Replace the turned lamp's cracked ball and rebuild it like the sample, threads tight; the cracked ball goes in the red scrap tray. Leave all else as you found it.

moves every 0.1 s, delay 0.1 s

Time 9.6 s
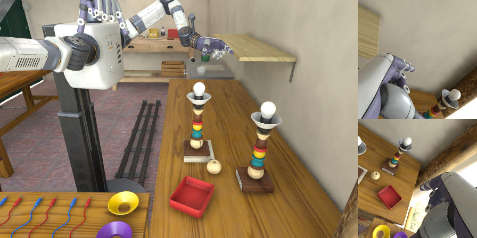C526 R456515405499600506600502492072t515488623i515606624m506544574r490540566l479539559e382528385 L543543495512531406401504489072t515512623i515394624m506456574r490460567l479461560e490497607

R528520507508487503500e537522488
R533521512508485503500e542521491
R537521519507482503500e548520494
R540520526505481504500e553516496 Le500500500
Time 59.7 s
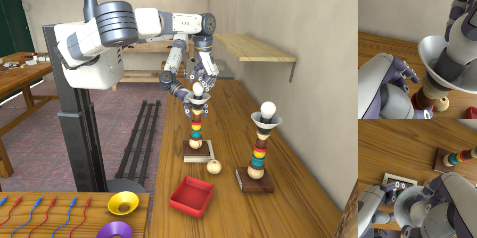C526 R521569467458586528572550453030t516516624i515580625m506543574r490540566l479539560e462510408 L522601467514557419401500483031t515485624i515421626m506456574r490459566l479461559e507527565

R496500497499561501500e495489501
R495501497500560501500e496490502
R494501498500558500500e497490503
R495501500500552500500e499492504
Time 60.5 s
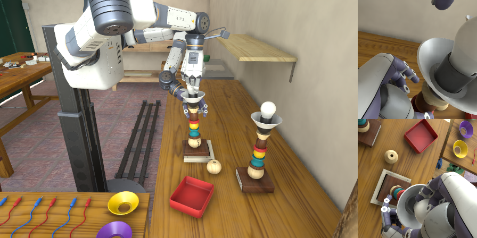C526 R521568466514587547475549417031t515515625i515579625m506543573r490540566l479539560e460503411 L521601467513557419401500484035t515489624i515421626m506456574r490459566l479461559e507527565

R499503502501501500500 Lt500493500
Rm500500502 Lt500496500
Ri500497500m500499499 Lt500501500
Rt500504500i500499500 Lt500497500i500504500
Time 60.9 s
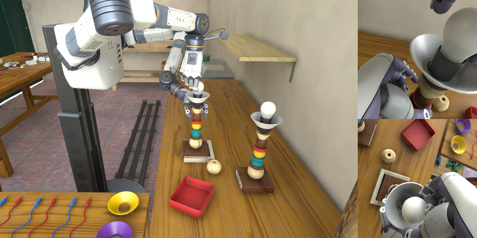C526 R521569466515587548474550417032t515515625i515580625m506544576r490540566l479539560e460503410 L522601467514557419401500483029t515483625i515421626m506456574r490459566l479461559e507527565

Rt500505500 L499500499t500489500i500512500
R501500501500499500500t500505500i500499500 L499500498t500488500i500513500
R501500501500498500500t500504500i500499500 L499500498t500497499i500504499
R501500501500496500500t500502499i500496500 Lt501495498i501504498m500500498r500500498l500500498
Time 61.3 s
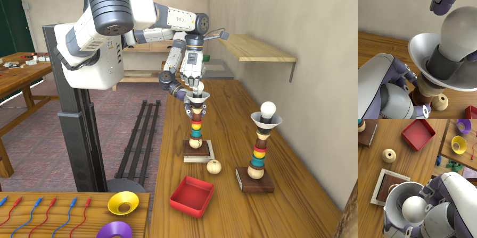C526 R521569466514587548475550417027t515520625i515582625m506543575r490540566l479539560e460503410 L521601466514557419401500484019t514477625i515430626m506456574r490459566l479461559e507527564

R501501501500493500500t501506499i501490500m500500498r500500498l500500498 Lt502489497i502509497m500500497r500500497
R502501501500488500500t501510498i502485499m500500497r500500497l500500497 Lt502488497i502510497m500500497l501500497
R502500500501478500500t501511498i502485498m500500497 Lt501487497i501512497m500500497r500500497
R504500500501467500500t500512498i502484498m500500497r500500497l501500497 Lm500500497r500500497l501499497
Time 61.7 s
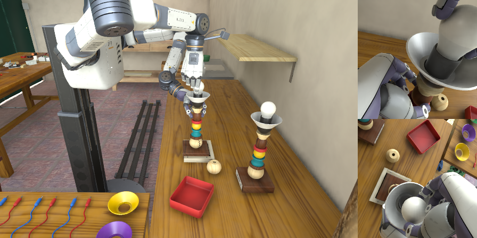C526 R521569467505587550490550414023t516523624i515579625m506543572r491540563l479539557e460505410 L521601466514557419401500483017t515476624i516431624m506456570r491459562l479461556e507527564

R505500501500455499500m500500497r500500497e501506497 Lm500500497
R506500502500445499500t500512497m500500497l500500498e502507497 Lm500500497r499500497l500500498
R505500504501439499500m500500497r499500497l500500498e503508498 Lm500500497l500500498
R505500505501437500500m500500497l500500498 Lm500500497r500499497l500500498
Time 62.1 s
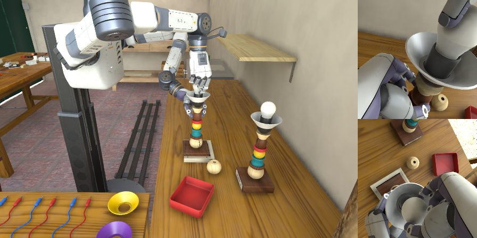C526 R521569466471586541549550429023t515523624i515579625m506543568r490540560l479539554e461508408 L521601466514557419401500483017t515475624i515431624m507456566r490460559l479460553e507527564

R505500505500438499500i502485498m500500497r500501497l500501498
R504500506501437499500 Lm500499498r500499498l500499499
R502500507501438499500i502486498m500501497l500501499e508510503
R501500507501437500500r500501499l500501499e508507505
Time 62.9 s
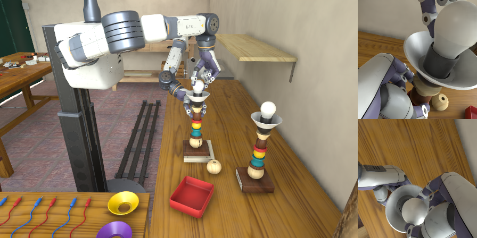C526 R521569467465586464561550561023t514522624i515577625m506545563r490542557l478542551e467517411 L521601466514557419401500483017t514475624i515431624m507455563r490458556l478458551e507527564

R495500504501438500500e506508504
R494500503501437500500e505508503
R494500502500437500500e504508502 L500500499
R493500501500437500500e503509500
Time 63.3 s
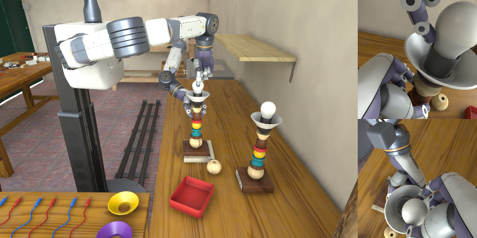C526 R521569467505586450492550586024t515522624i515576625m506545562r490542556l478542551e469520412 L521601466513557419401500484017t515476624i515432624m507455563r490458556l478458551e507527564

R493500500500437501500e502508499
R494500498501437501500i501490498r500501500e500506498
R495500498501437501500e499506497
R496500497500437500500e498506496
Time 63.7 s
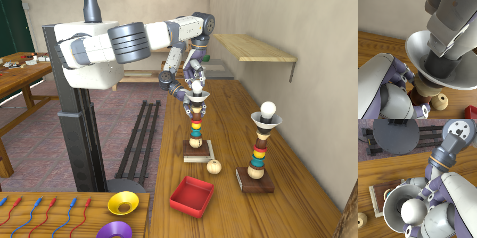C526 R521569467541587472429550550024t517521624i515575625m506545562r490543556l478542551e469523411 L521601466513557419401500484017t515476624i515432624m507455563r490458556l478458551e507527564

R497499496500440500500e497505495
R498499496500445500500e497505495
R499498497500456500500t498516497e497502496 Lt500491499i501507499r499499500
R499497498499468500500 Lt500492499i501505499
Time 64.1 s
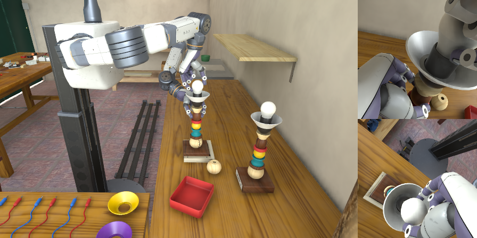C526 R521569467549587508414550488024t518522624i515577625m506545562r490543556l478542551e468525409 L521601466513557419401500484017t515476624i515432624m507455563r490457556l478458551e507527564

R499497499499482500500 Lt500495499i501503500
Rt498513497i502487498 Lt500494499m500500501r500500501l500500501
R499498501500498500500 Lt500492498i501505499
Lt500490498i501507499
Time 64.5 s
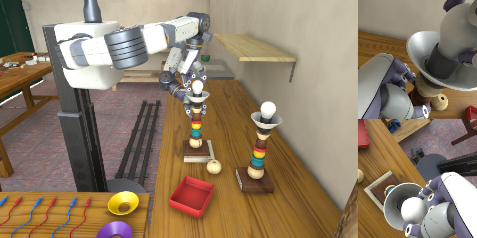C526 R521569467547587515417550474024t517523624i515578625m506545562r490543556l478542551e468525408 L521601466513557419401500484018t515477624i515432625m507455563r490457557l478458552e507527564

Lt500488498i501508498r500500499l501500500
R500500500 Li501508498m500500499
Ll500500499
R499499501
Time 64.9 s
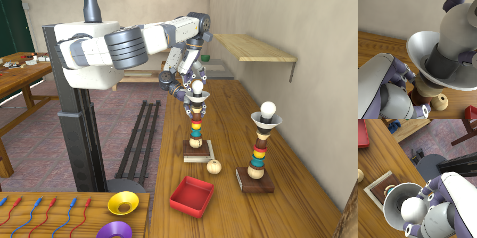C526 R521569467547587515417550474024t517523624i516577625m506545562r490543556l478542551e468525409 L521601466513557419401500483018t515476624i515432625m507455563r490457556l478458551e507527564

hold
R500500500
hold
hold
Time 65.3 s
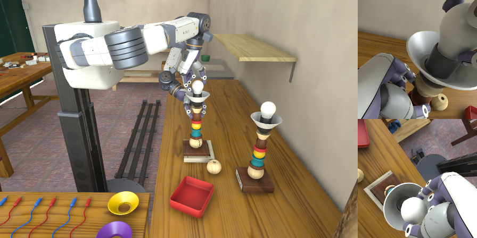C526 R521569467547587515417550474024t517523624i516577625m506545562r490543556l478542551e468525409 L521601466513557419401500483017t515476624i515432625m507455563r490457556l478458551e507527564

hold
R499498501500504500500t498511498i501490499
R498497502500510500500t499504499i500496500 Lt501493498i501504499
R498498503500521499500t500499500i500501500 Lt500495499i500503500m500500501r500500501l501500501
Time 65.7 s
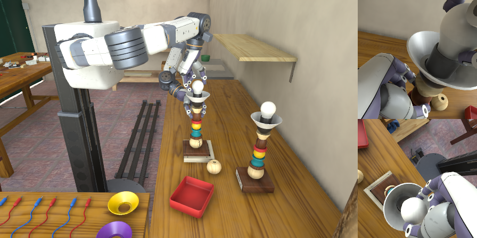C526 R521569467548587512416549479024t516522624i516578625m506545562r490543556l478542551e468525409 L521601466513557419401500483018t515476624i515432625m507455563r490457556l478458551e507527564

R498498504500533499500t501497500i500503500 Lt500494499
R499499505500547500500e503494505 Lm500500502
R501500505500557500500t500495500i499500500m500499503r500499502l500499501e503494505 Lt501493499i501506499r500500501
R502501505500562500500t499496500m500499505r500500503e503495505
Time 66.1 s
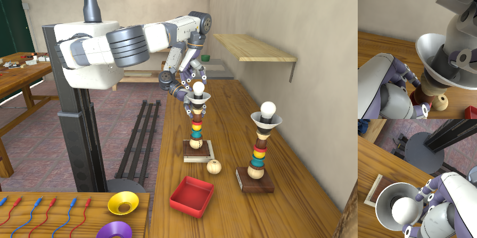C526 R521568467547587482419550531029t517518624i516580625m506545563r490543557l478542551e469523411 L521601466514557419401500483016t515475624i515432625m507455564r490457557l478458552e507527564

R503501503500563500500t500497500i500498500r500499502l500499501e501495503 Lt501493499i501507498
R504501502500563500500t500499500r500500502l500500501
R504501501500563500500t502501500r500499501l501500501e499493501 Lt501492499
R504502501500563500500t503502500l501500501e497492499 Li501506499m500500499r500500499
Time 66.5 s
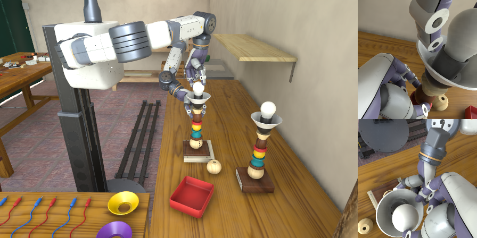C526 R521568468516587452473550582035t512512624i516578625m506544567r490542559l478541552e470521412 L521601466513557419401500484016t515475624i515433625m507455565r490457558l478458552e507527564

R504502499500563500500t506504500l501500501e496492498 Lt501490498i501506499
R504502498501563500500t507506500l500500501e494492496 Lt501487497i501507499
R503502498501563500500t508508500e493492495 Lt502486497i501508498m500500499l500500499
R503501498500563500500t508509500 Lt502486496i501511497r500499499
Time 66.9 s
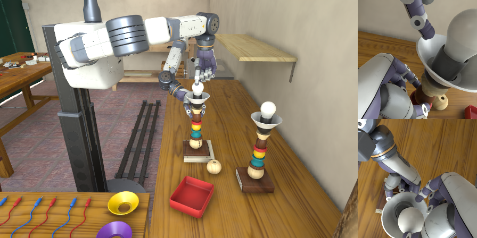C526 R521569467473587458546550573033t517513624i516578625m506544567r490541560l478541553e468517411 L521601466513557419401500484015t515474624i515433625m507455564r490458557l478458551e507527564

R504500496500564500500t504507500e492489496 Lt502486497i502512497
R503500495500563500500t500503500m500500501r500500501l500499501
R502500495500563500500t497498500m500499504r500500502l501498503 Li502513497
R500500495500563500500t496496500i500501500m500499505r500501503l501499504e491489496
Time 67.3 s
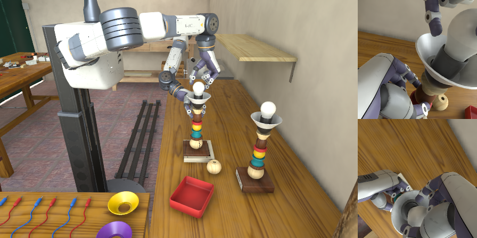C526 R521569467450586495586550509028t519518624i516578625m506544569r490541561l478540555e465514409 L521601466513557419401500483014t515474624i516433625m507455563r490457556l478458551e507527564

R499500495500563500500t496497500m500500505r500500503l501499504e491488497
R498500495500563500500t498498500m500500503l500500502e492488498
R498500496500563501500r500500502l500500502e494489500
R496500496499563501500i499499500r500500502e495489501
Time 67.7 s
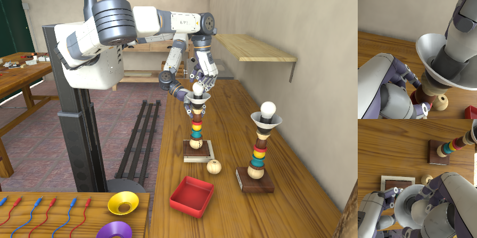C526 R522569467464586536562550440032t515515624i516580625m506543573r490541564l478539559e461509408 L521601466513557419401500484015t515475625i515434625m507455563r490457556l478458551e507527564

R494501497499563501500m500500501r500499501e496489502
R493501498500559501500r500499501e498490504
R494502500500553501500i498497500m500500502e499491505 Lt502483496i501509497
R495503503500541501500e501493505
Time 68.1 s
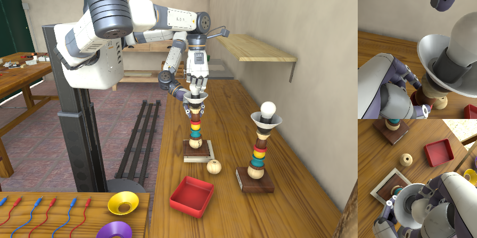C526 R521568466503587550497550413033t515515624i516581626m506544573r490541565l478539559e460504409 L520601466513557419401500484016t514477625i516437625m507455563r490457556l478458551e507527564

R496503504500528502500i498496500e502495505
R497503504501515502500i498494499
Ri498493499
Ri499492499m500500499
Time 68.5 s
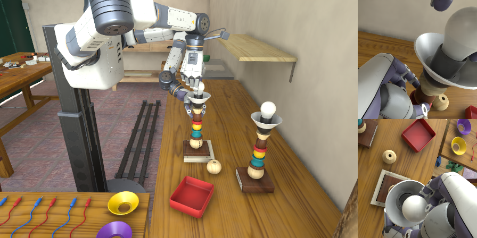C526 R521569466515587547474550417033t515515624i514582625m506543575r490541566l478539559e460503410 L521601466513557419401500483015t514474624i515434625m507455563r490457556l478458551e507527564

Ri500492500
Ri501492500
Rt500503500i502495500
Rt500504500i502499500
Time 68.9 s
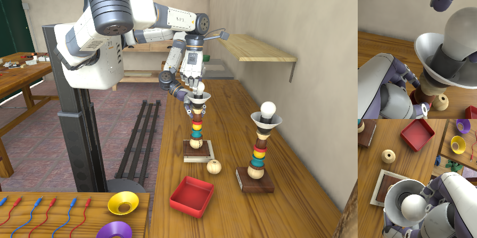C526 R521569466515587547474550417032t515515624i514581625m506543574r490541566l478539559e460503410 L521601466514557419401500483014t514474624i515433625m507455563r490457556l478458551e507527564

Rt499504500 L500500498500499500500
R501500502501497500500t500504500i501499500
R501500502500495500500t500503500i501499500
R501500503500492500500t500503500i500499500
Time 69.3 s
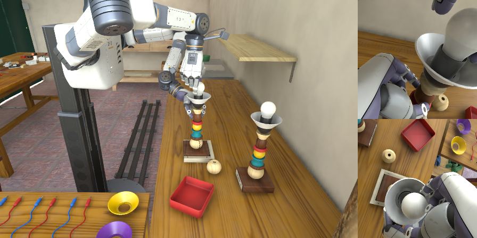C526 R521569466513587548476550417029t515520624i515585625m506543574r490541566l478539559e460503410 L521601466514557419402500482014t514474624i515433625m507455563r490457556l478458551e507527564

R502500503501487500500i501494501
R503500502501477500500t500506499i501488500m500500498r500500498l501500498
R504500501501467499500t501511498i502483499m500500497r500500497l501500497
R506500503501454499500i502484499m500500497r500500497e501507497 Lt503487497i502514497
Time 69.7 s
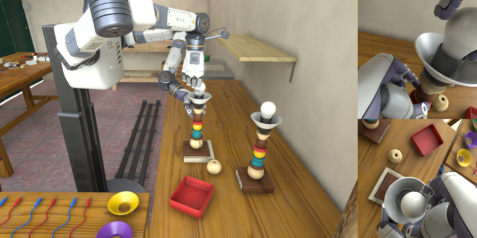C526 R521569466499587550500550413021t516527623i514582625m506543572r490541564l479539558e460505409 L522601466515557419402500482013t515472624i515431625m507455563r490457556l478458551e507527564

R507500504501444499500t500509498i502483498m500500497r500500497l501500497e503508498
R506500506501437499500t500507498i502484498m500500497r500500497e505510499 L498502499501501500500t502490497
R506500507501437499500t500506499i503485498m500500497l500500498e507512500 L497502497
R505500508501436499500m500500497r500500497l500500498e508512502 Lt502493498
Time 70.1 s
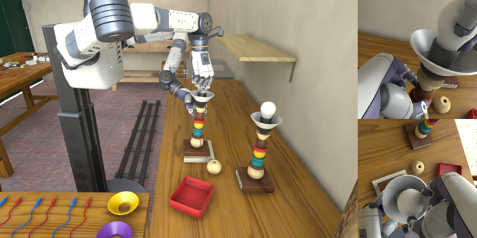C526 R521569466463586534563550440008t516536621i514574625m506543568r490540560l479539555e461509408 L523600467516558420402501481012t515469623i514428626m507455563r490457556l478458551e506526564

R504500509501436499500t500499501i502488499m500500497l500500498e509511503
R504500509502436499500t499485503i501500501m500500506r500500505l500500504e509511504
R502499510502435499500e510511505
R501499505501453499500t499488502 Lt502489497i503517495
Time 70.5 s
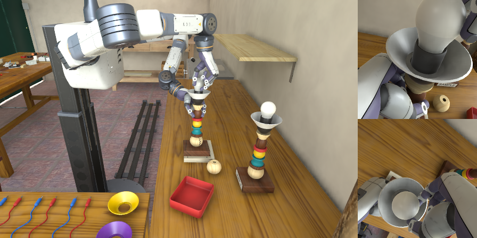C526 R521569467450586494586550511016t515526624i515570625m506543571r490540563l479539557e465513409 L522601466515558420402501482010t516471623i515435625m507455563r490457556l478458551e506527563

Rt500495501i500502501r500500502l500500502 Lt500493499i502509498
Rt500499500m500500502r500500502l500500502 Li501507498
R498500501500500500500i500499500 Lt499491498i501509498
L499500501t499493498i500508498
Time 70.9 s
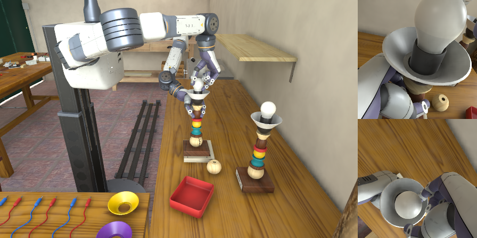C526 R522569467452587485582550527021t515522624i515573626m506543574r490540566l479539560e465514410 L522601466514558420401500483010t516470624i516435625m507455563r490457556l478458551e506527563

R500500500 L500500500i501507498
Rt500497500i501501499 Lt499497499i500504499
Rt500489500i501510499 Li500503499m500500501r500501501l501500501
Ri501511499 Lt499498500m500501503r500501502l501501502
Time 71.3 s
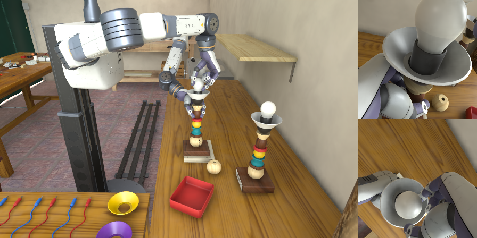C526 R522569467452587485582550526026t515518624i515576625m506543574r490540566l478539560e465514410 L522601465514558420401500483011t516471624i515435625m507455563r490457556l478458551e506527563

Ri500510500 Lt499497500r500501502
Ri500502500 Lt499495499i501507498
Ri499498500 Li501507498
Lt499496499i501506499m500499500r500500499
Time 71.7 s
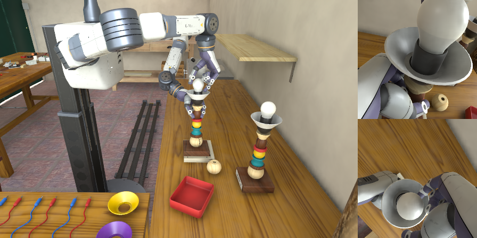C526 R522569467452587485582550527037t515511624i515584625m506543575r490540566l478539560e465514410 L522601465514558420401500483010t516471624i515435625m507456565r490458558l479459553e506527563

hold
Li500507498
Lt499497499i500505498
L500500501t499498499i500504499
R500500500 L500500499t499497499m500501501r500500501
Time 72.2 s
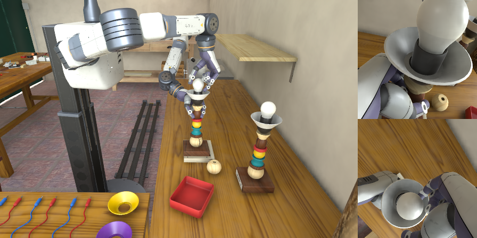C526 R522569467452587485582550526037t515511624i515582625m506543575r490540566l478539560e465514410 L522601465514558420401500483011t515471624i515434625m507455565r490458558l479459553e506527563

R500500499 L500501497t499494499i501508498
R500500498 L500501496t500491498i502511497m500500499r499500499l500499499
R501501496 L500501496t500492498r499499498
R501501496 L500501496i501509498m500499498
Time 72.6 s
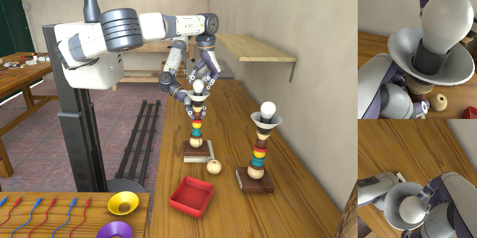C526 R522569466452587485582550527037t515511624i515582625m506543575r490540566l478539560e465515409 L522602463514558420401500483009t516470624i516435625m507456564r490458557l478459552e506528561

R501501496 L500501496l500500499
R500501496 L500501496t499494499i500508498
R500501495 L500501497t499495499i500507498
R501501496 L500501498t500496499i501506498
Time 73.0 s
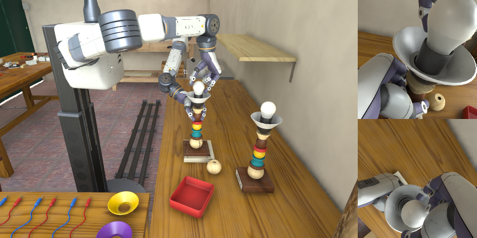C526 R522570464452587485582550527037t515511624i515582625m506543575r490540566l478539560e464515408 L522602461514558420401500483010t515470624i515435625m507455563r490457556l478459551e506528559

R501500498 L500501499t500497499i501504499m500501501r500500501l501500501
Lt500498499m500501503r500501502l501501502
Lt500497499i501506499
Lt500495499
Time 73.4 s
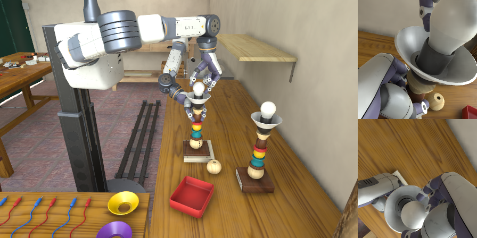C526 R522570463452587485582550526037t515511624i515582625m506543575r490540566l478539560e464515408 L522602461514558420401500483010t515471624i516435625m507456565r490458558l478459553e506529559

Lt500494499i501507498m500500501
Li500506498r500500499l500499499
Rt500501500i500498500 Lt500497499i500504499m500499500
R499501500t501506500i501494500m500500499r500500499l500500499 Lt500499500i500501500m500500501r500499500l500501500
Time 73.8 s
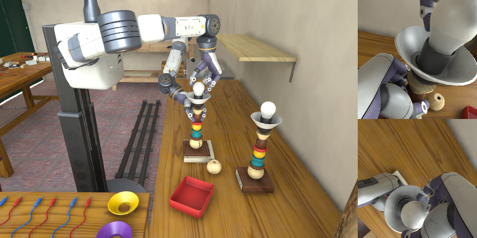C526 R522570463452587485582550526037t515511624i515582625m506543575r490540566l479539560e464515408 L522602461514558420401500483010t515471624i516435625m507456565r490458558l478459552e506529559

Rt500501500i500499500m500501500r499500500l501500500 Lt500502500i500498500m500500501r500500501l500501501
Rt500506500i501494500m500500499r500500499l500500499 Lt500504500i500496500
Rt500501500i500500501m500500501r500500501l501500500 L500500501t500508500i500492500m500500502r500501501l501500501
L500499503t500513500i500487500m500501505r500500502l501500502
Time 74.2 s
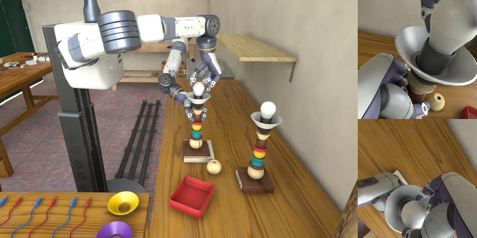C526 R522570463452587485582550526029t515516624i515577625m506543574r490540566l479539559e464516408 L522602461514558420402500483017t515475624i516431625m507456566r490458559l478460553e506529559

Ri500502500l500500501 L500498505i500490500m500500506r500500504
Rt500499500 L500497506m500500506
Rm500500499 L499497507l500500502
L499497506r500500502
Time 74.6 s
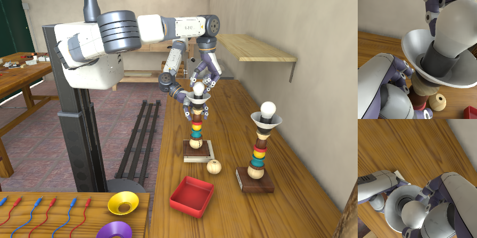C526 R522570463452587485582550526031t515515624i515578625m506543575r490540567l479539560e464516408 L522601463514558420402500483032t515485624i516421625m507456573r490458563l478460556e506527561

L499498505i499500500m499500501r500500502l500500502
Ll500500502
Lm500500501r500501501
Lr500501501
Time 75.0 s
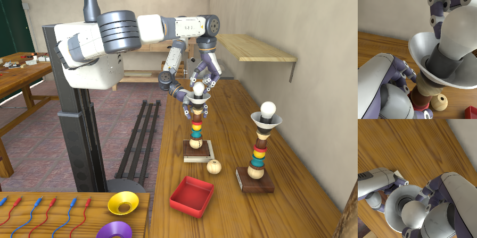C526 R522570463452587485582550526031t515515624i515579625m506543574r490540567l478539560e464516408 L521601465514558420402500483032t515486624i515421625m506456574r490460565l479460559e506527562

Ll501500501
Lr500501501
hold
Ll500501501
L500499499
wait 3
Rt500505500i500495500
R500500500500499500500
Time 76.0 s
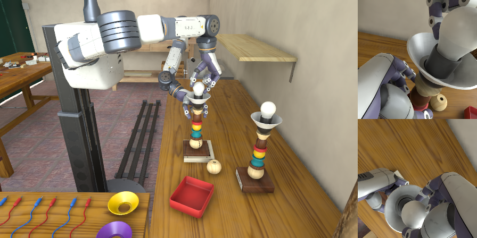C526 R522570463452587485582550526031t515515624i515578625m506543574r490540567l478539560e464516408 L521601464514558420402500483032t515486624i515421625m506456574r490460566l478461560e506527562

R499500500500498500500t500505500i500495500
R499500500500496500500t500502500i500498500r500500499
R500500501500492500500t500507499i500493499m500500499r500500498l500500498
R500500501500486500500t500512498i501487498m500500497r500500497l501500497
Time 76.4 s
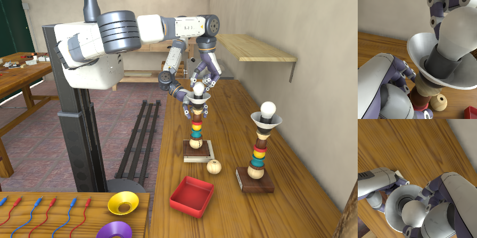C526 R522570463453587483581550530026t515518625i515575625m506543574r490540566l478539560e464516408 L521601464514558420402500483032t515486624i515421625m506456574r490460566l478461560e506527562

R499500502500476500500t501513497i502486497m500500497r500500497
R498500502500465500500t500515497i502485497m500500497r500500497l501501497e503503502
R497500503500453500500m500500497r500500497
R496500503500444500500m500500497r500500497l500500498
